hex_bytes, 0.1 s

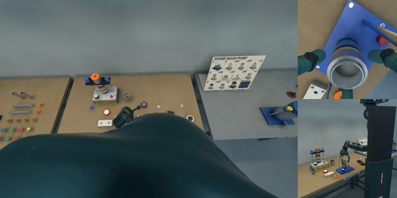R -141 780 222, 0 100 0, 4 0 -100, 73, tips 0 -45 152, 38 22 153, -39 22 152. Base. Camera 892, 0 89 45, 100 0 0

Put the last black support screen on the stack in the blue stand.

8008008008008008007D0800800800800800800800800800800800800
